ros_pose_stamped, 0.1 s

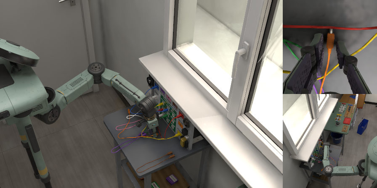R 721 -246 786, 16 -2 -99, -16 -99 -1, 21. Base. Camera -63 -1390 2361, 39 63 -68, 84 -54 -1
pose: {position: {x: 0.7214, y: -0.2457, z: 0.7859}, orientation: {x: 0.993, y: -0.081, z: 0.080, w: 0.004}}
gripper: {position: 0.0213}
base: {forward: 0.0000, left: 0.0000, turn_left: 0.000}

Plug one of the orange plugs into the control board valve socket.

pose: {position: {x: 0.7183, y: -0.2444, z: 0.7836}, orientation: {x: 0.982, y: -0.108, z: 0.153, w: 0.018}}
base: {forward: 0.0001, left: 0.0000, turn_left: 0.000}
